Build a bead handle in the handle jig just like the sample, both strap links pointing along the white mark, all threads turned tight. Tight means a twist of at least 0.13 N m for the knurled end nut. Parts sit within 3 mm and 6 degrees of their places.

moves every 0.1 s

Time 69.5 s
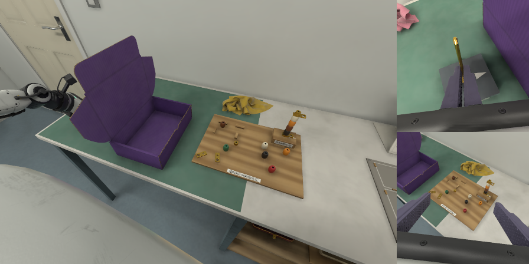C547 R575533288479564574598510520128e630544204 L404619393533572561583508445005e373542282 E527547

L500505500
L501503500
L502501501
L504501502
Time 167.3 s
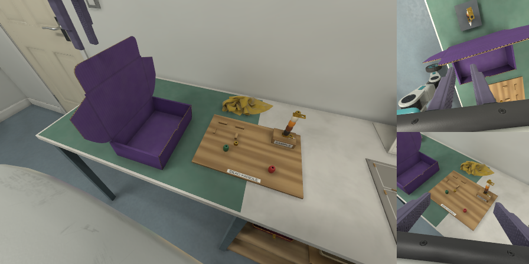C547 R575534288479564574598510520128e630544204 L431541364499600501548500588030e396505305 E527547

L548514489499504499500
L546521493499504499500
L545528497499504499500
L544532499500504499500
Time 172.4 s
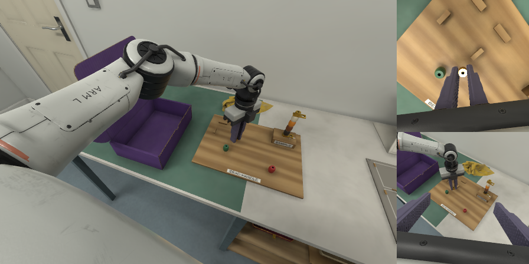C547 R575534288479563574598510520128e630544204 L537627361500600501582499558016e477537325 E527547

L474463500499493500500
L467463500499491500500
L462465500499489500500
L459466500499488501500
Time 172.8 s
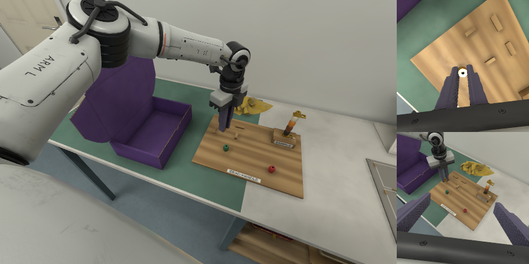C547 R575534288479563574598510520128e630544204 L523611361501600501572499569016e460523329 E527547

L458466500499488501500e460471499
L458466500499488501500
L459466500499488501500
L459466500499488501500
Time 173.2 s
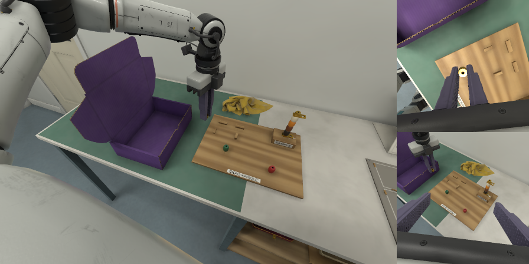C547 R575534288479563574598510520128e630544203 L505596361501600501559499581016e442512328 E527547

L458466500499488501500
L458466500499488501500
L459466500499488501500
L459466500499488501500
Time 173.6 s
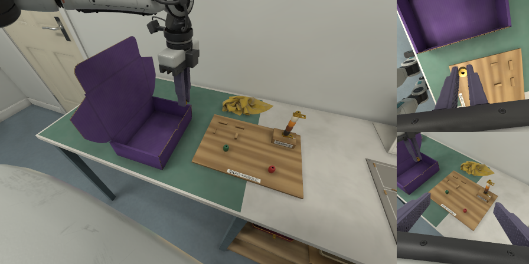C547 R575534288479563574598510520128e630544203 L487581361500600500543500590016e425506322 E527547

L459466500500488501500
L458466501500488501500e468501487
L458466501499488501500
L459466501499488500500
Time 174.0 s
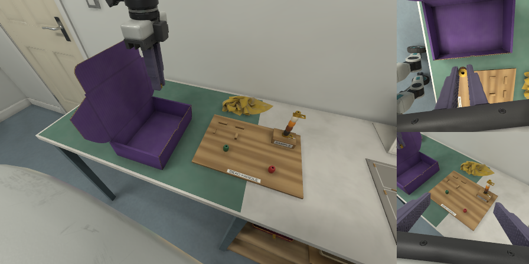C547 R575534288479563574598510520128e630544203 L469566361501600500526500597016e410505316 E527547

L459465500500488501500
L459465500500488501500
L459466501499488501500
L459467502499488501500
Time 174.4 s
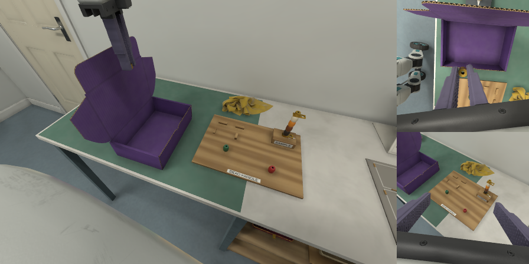C547 R575534288479563574598510520128e630544203 L451551361501600500508500600016e401505310 E527547

L458469502500488501500
L457474505500488501500
L455481509500488501500e493498492
L453489514500488501500e494499494
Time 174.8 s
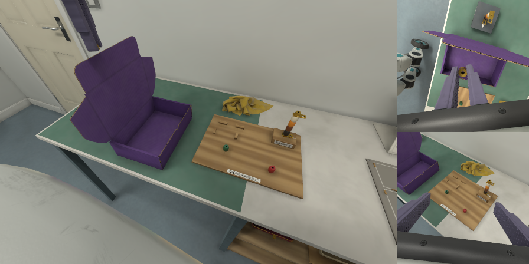C547 R575534288479563574598510520128e630544204 L432540364501600500490500599016e396505305 E527547

L451495517500488501500e496501497
L450499519500488501500
L450500520500488501500
L454504519500488501500
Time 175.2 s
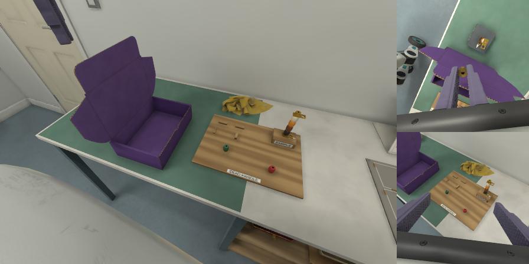C547 R575534288479563574598510520128e630544204 L410540371501600499472501596016e396505305 E527547

L460511517501488502500
L470522514501488502500
L481534510501488501500
L490543506500488501500
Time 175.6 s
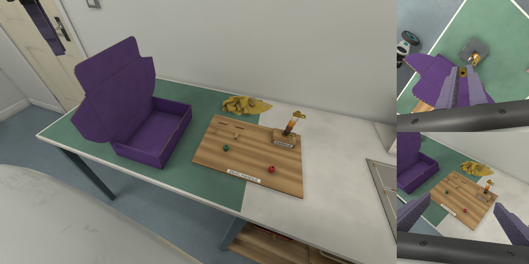C547 R575534288479563574598510520128e630544204 L399552376500600500454500589016e394510306 E527547

L496549503500488500500
L500552502500488500500
L501553501500488500500
L501552502501488499500
